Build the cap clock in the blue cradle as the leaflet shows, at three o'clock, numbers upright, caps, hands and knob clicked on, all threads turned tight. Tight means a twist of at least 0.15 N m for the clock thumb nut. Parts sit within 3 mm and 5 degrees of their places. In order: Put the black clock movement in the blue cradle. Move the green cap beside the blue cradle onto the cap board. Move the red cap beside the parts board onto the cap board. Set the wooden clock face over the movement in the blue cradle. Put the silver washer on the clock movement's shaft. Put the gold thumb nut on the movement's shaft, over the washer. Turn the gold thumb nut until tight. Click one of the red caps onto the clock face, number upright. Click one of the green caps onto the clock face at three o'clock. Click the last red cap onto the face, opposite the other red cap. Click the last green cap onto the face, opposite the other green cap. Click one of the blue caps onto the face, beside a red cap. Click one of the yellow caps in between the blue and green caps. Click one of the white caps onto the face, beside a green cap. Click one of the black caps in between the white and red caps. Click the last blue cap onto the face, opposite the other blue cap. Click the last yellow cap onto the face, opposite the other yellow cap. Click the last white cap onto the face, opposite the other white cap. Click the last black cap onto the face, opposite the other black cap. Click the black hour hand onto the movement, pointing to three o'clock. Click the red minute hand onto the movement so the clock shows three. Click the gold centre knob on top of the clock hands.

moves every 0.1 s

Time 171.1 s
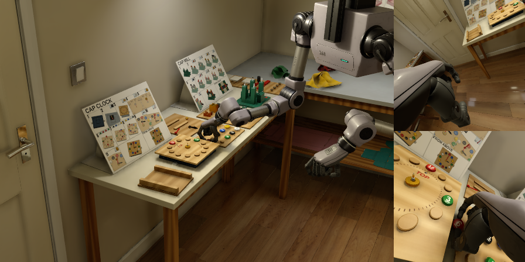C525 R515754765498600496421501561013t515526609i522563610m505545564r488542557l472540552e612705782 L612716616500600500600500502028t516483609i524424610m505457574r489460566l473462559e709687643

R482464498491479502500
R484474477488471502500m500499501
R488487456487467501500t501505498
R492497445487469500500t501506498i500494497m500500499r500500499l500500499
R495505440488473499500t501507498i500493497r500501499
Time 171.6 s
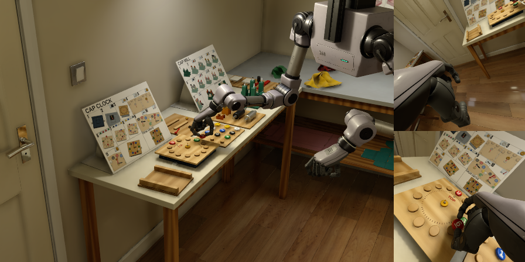C525 R509743753502598478402507520012t515526608i522563610m505544565r488542557l472540552e607704788 L612716616500600500600500502028t516483609i524424610m505457574r489460565l473462559e709687643

R502513440490480498500i500492496m500501498
R505515452493487499500t501508497i500491496
R504512476497494500500t501509497
R501507494r500500499
R500503500t501508497i499492496l500501499
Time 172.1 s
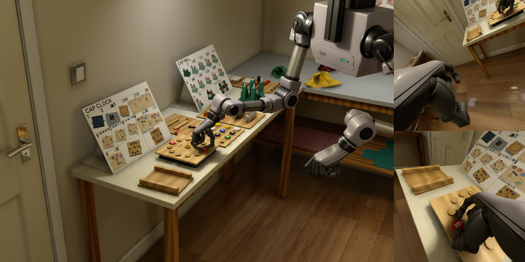C525 R510748731511594468401509493013t515526609i522563610m505545563r488543556l472540551e605704778 L612716616500600500600500501028t516483609i524424610m505457574r489460565l473462559e709687643

Rt501505498i500494497
Rt501504499i500495498m500500501r500500501l500500501
hold
R500501500499499501500m500499502r500499502
R500502501498497503500
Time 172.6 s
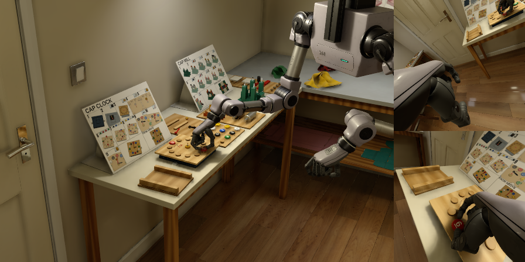C525 R510748730511594468401509493013t515526609i522563610m505545564r488543556l472540552e605704778 L612716616500600500600500502028t516483609i524424610m505457574r489460565l473462559e709687643

R500504501499497503500
R500505501
R501506500
R501506500
R500506500
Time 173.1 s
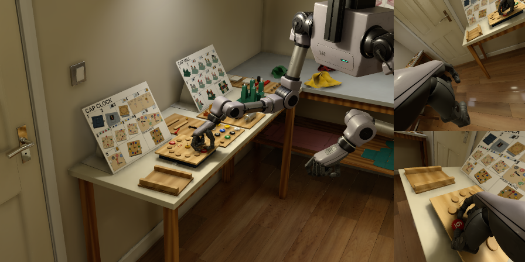C525 R510750731509594467401505490013t515526609i522563610m505544565r488542558l472540552e606704779 L612716616500600500600500502028t516483609i524424610m505457574r489460566l473462559e709687643

R501509500t501505498i500495498
R501510500500500500500t500506498m500501499r500500499
R501499500t500508498i499493497r500501499l500500499
Rm500501498
Rr500501499
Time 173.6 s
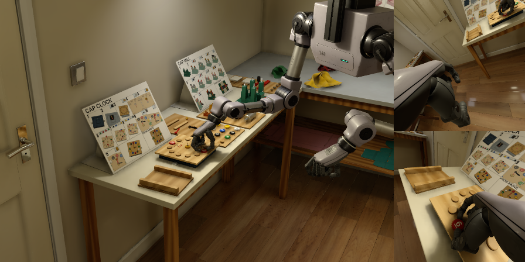C525 R510751731508594467401505490013t515526609i522563610m505545564r488543557l472540551e606704779 L612716616500600500600500502028t516483609i524424610m505457574r489460565l473462559e709687643

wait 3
Rt501504499i500496498
Rt501500500i500499500
Rt500499500i500501500
hold
Rt500498500i500502500
Rt500496500i501506500m500499504r500498504l500499503
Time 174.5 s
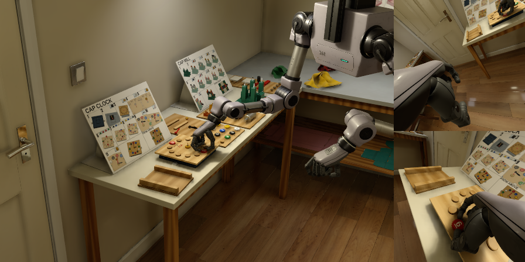C525 R510751731508594467401505490015t515525609i522564610m505545563r488543556l472540551e606704779 L612716616500600500600500502028t516483609i524424610m505457574r489460565l473462559e709687643

Rt500495500i501507500m500498507r500497506l500499504
Rt500498500m500498507r500497507l500499504
Rm500500506r500499505l500499504
Rm500500505r500500504l500499504
hold
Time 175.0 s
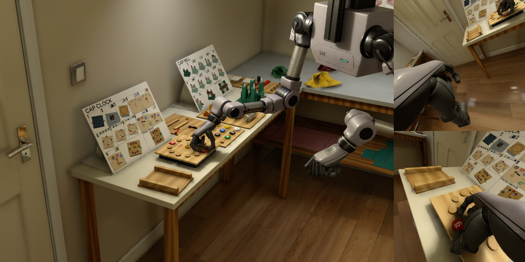C525 R510751731508594467401505490021t515521609i523571610m505543572r489540564l473538557e606704779 L612716616500600500600500502028t516483609i524424610m505457574r489460565l473462559e709687643

hold
Rr500500501l500500501
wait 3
R503494505501500500500
R509485514503500500500
R517482528506500501500i500501500
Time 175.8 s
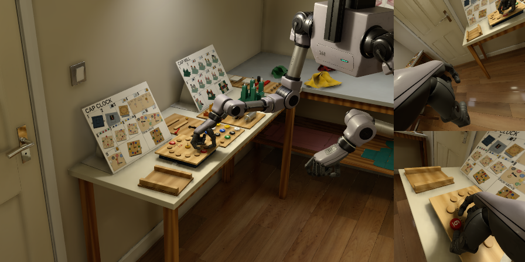C525 R511748733508595469401505490021t516521609i523571610m505543574r489540566l473538559e608705781 L611716616500600500600500501028t516483609i524424610m505457574r489460566l473462559e709687643

R526487541508500502500
R531494549510500503500t500499500
R533499551511499502500
R532502550510499502500
R532504551510500502500
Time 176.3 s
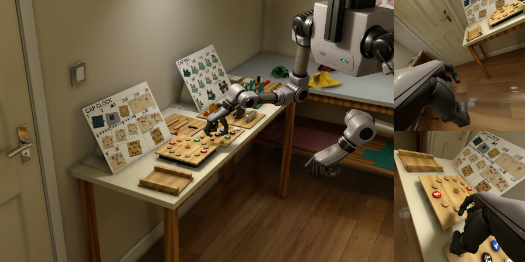C525 R525744756504599484401502490022t515521609i523572610m505543574r489540566l473538559e623704802 L612716616500600500600500501028t516483609i524424610m505457574r489460565l473462559e709687643

R531510549510500502500
R530518547510499502500
R522519534508499502500
R511514517504500501500
R502506503i500501499
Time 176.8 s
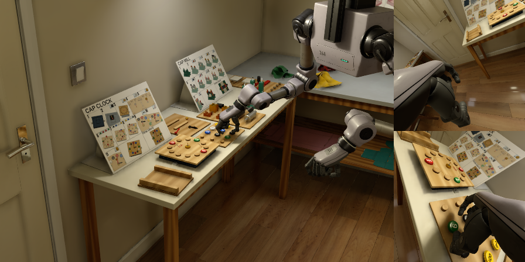C525 R539751779500600500401500490022t515520609i523572610m505543574r489540566l473538559e636697819 L612716616500600500600500502028t516483609i524424610m505457574r489460565l473462559e709687643

R499502499
hold
hold
hold
R500504500
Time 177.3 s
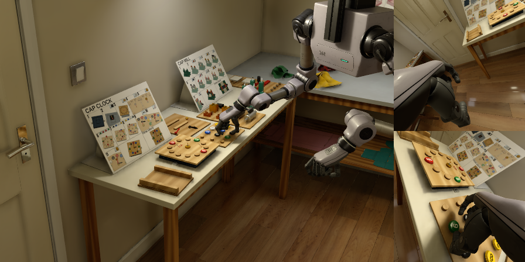C525 R539752779500600500400500490023t515520609i523573609m505543574r489540566l473538559e636697819 L612716616500600500600500502028t516483609i524424610m505457574r489460565l473462559e709687643

R500508500
R500510500
R500509500t500502499i500499500
R500506500t500506499i500495500
Rt500505500
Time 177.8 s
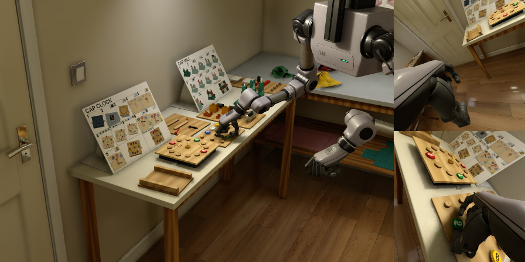C525 R539756779500600500400500490020t515522608i523571609m505543574r489540566l473538559e636697818 L612716616500600500600500502028t516483609i524424610m505457574r489460565l473462559e709687643

Ri500495500
Ri500496500
Ri500496500
Rt500501500i500496501
Rt500503499i500500501
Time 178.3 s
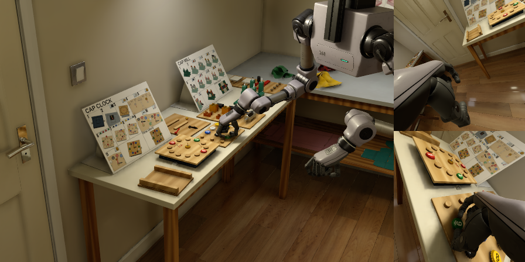C525 R539756779500600500400500490013t515525609i522564610m505543574r489540566l473538559e636697817 L612716616500600500600500502028t516483609i524424610m505457574r489460565l473462559e709687643

Rt500502499i500498499
Rt501503498i500497497m500500498r500500498l500500498
Rm500500497r500500497
Rt501504499i500495499m500500497l500500497
Rm500500497r500500497
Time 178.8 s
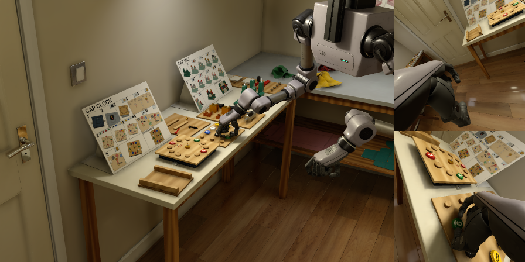C525 R539756779500600500400500490012t516526608i522564609m505543571r489540563l473538557e636697817 L612716616500600500600500502028t516483609i524424610m505457574r489460566l473462559e709687643

Rt500505499i499495499m500500497r500500497l500500498
Rt500507498i499494497m500500497l500500498
Ri500493497m500500497r500501497l500500498
Rt501508498i499492497m500500497l500501498
hold
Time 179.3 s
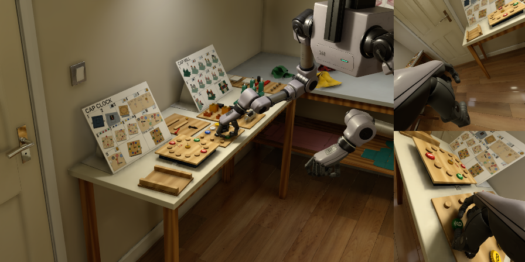C525 R539756779500600500400500490012t515526608i522564609m505543566r488541559l473539554e636697818 L612716616500600500600500502028t516483609i524424610m505457574r489460565l473462559e709687643

Rt502509497i499491496m500501497r500501498l500501498
hold
R499497500
R496484496500499500500m500501499r500501498l500501499
R489470489500497500500
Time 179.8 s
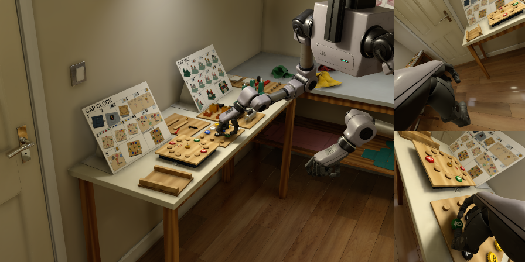C525 R538752778500600500401500489013t515526609i522563610m505545563r488543556l472540552e635697818 L612716616500600500600500502028t516483609i524424610m505457574r489460565l473462559e709687643

R475467477500493500500
R464473466500489500500
R457479458500487500500
R456486458500487500500
R455491457500487500500
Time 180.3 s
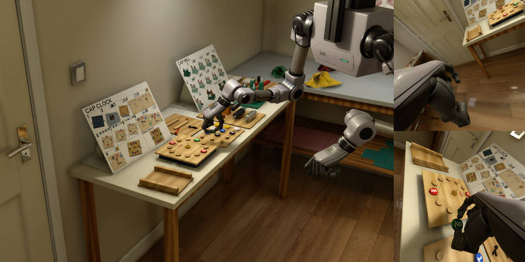C525 R520741761500600500404500471013t515526609i522563610m505545563r488543556l472540551e616703803 L612716616500600500600500502028t516483609i524424610m505457574r489460565l473462559e709687643

R455494457500487500500
R455497455500486500500
R456500457500486500500
R456503458500487500500
R455507457500487501500
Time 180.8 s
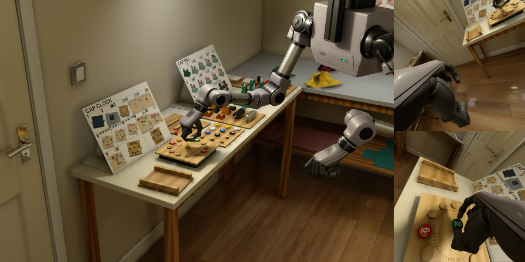C525 R494740735501600500416501446013t515526609i522563610m505545563r488543556l472540551e591700779 L612716616500600500600500502028t516483609i524424610m505457574r489460565l473462559e709687643

R458516459499488501500
R464523465499490501500
R479519480500494501500
R493511493
R501506501
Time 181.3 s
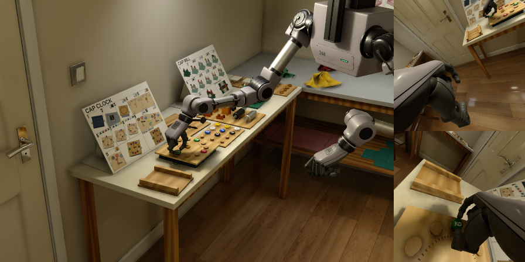C525 R481748723501600500424501436013t515526609i522563610m505545563r488543556l472540551e574689765 L612716616500600500600500502028t516483609i524424610m505457574r489460565l473462559e709687643

hold
hold
hold
hold
R499502501497503497500
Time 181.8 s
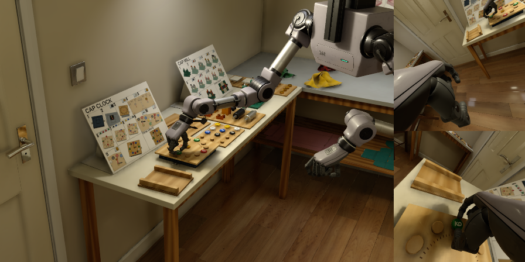C525 R482748723501600500423500436013t515526609i522563610m505545563r488543556l472540551e575690765 L612716616500600500600500502028t516483609i524424610m505457574r489460565l473462559e709687643

R498503501494505493500
R498504501496504495500
R499505500499502498500
R501507499
R500506500
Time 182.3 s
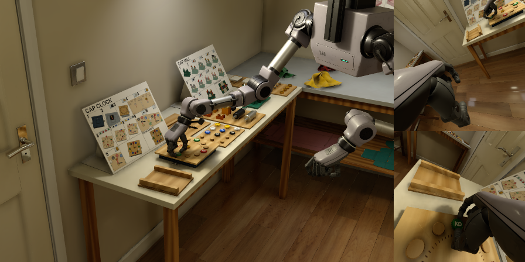C525 R481750723507600495420502440013t515526608i522563609m505545563r488543556l472540551e572688765 L612716616500600500600500502028t516483609i524424610m505457574r489460566l473462559e709687643

R501507501
R501509501
R500500500500500500500
hold
R500500500
hold
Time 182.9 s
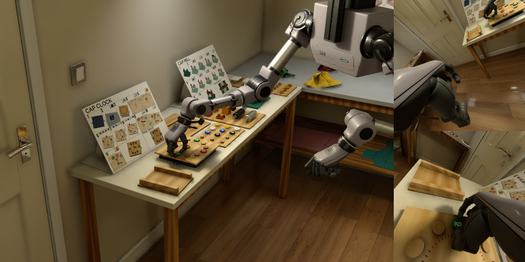C525 R481751723507600494420502440013t515526609i522563609m505545563r488543556l472540551e572688765 L612716616500600500600500502028t516483609i524424610m505457574r489460566l473462559e709687643

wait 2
Rt501508498i499493497l500500499
Rt501503499i500497499
Rt500499500i500501500l500500501
Rl500500501
Rt500499500
Rt500498500i500502500
Rt500497500i500505500m500499503r500499502l500499502
Rt500496500i500507500m500499506r500498506l500499504
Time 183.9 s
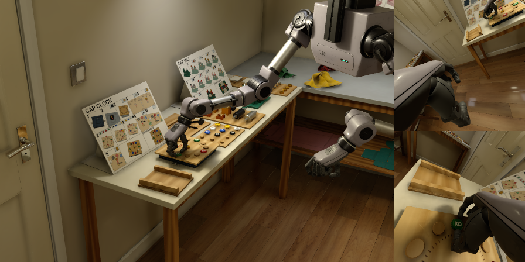C525 R481751723507600494420502440017t515523609i523566610m505545564r488543556l472540552e572688765 L612716616500600500600500502028t516483609i524424610m505457574r489460565l473462559e709687643

Rt500498500m500498507r500497507l501498505
Rm500499507r500498506l500499504
Rm500500505r500500505l500499504
Rr500500503
hold
Rm500500501r500500501
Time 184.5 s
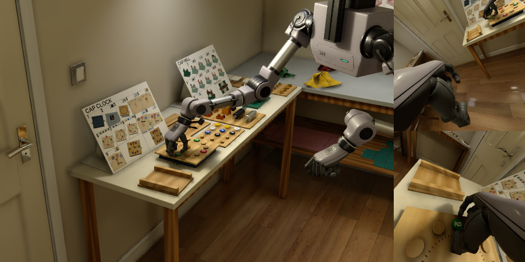C525 R481751723507600494420502440021t515521609i523571610m505544574r489540566l473538559e572688765 L612716616500600500600500502028t516483609i524424610m505457574r489460566l473462559e709687643

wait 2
R501499501
R503486505500498500500
R506470511500496500500
R512466526500492501500
R520471542501487501500t500499500i500501500
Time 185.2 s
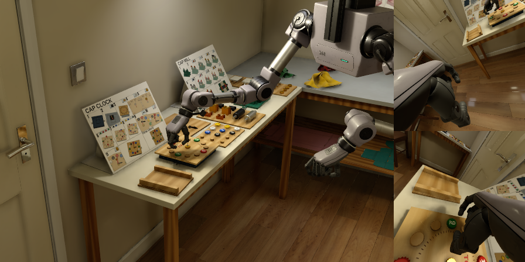C525 R484741728506600495424501435021t515521609i523571610m505544574r489540566l473538559e575691772 L611716616500600500600500501028t516483609i524424610m505457574r489460565l473462559e709687643

R526480553501483501500
R527488555501482501500
R528493556501481501500
R529497558500481501500
R529503557500481500500
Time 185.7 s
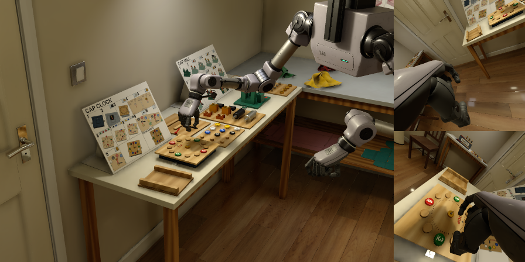C525 R498734757503600499448501414022t515521609i523572610m505544574r489540566l473538559e582692808 L612716616500600500600500501028t516483609i524424610m505457574r489460565l473462559e710687643

R528507556500482500500
R528512556500482501500
R527517554500483501500
R524529548499485501500
R518539537499488501500
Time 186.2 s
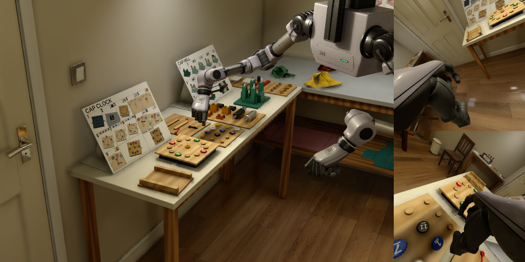C525 R512742786500600500477500403022t515521609i523572610m505544574r489540566l473538559e588676839 L612716616500600500600500501028t516483609i524424610m505457574r489460566l473462559e710687643

R512534523500492500500
R505517508
R500505501
R499501500500500500500
hold
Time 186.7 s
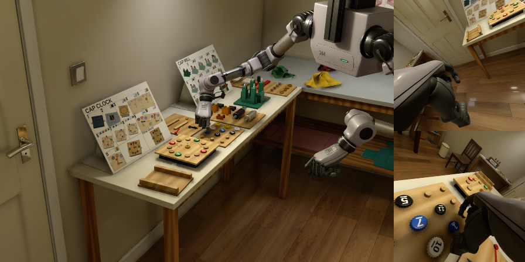C525 R515752791500600500484500401022t515521609i523572610m505544574r489540566l473538559e589678838 L612716616500600500600500502028t516483609i524424610m505457574r489460565l473462559e709687643

hold
R500504500
R500508500
R501510500
R501510500
R500506500
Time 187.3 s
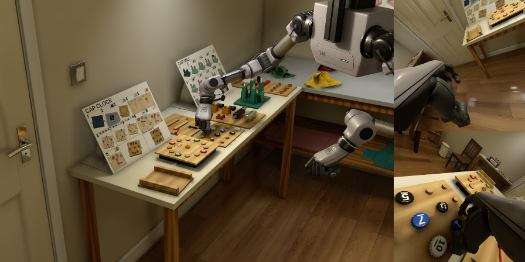C525 R515756791500600500484500401022t515521609i523572610m505544574r489540566l473538559e589680835 L612716616500600500600500502028t516483609i524424610m505457574r489460565l473462559e709687643

hold
R500500500
Rt501502500i500498500
Rt500506500i499495500
Rt500505500
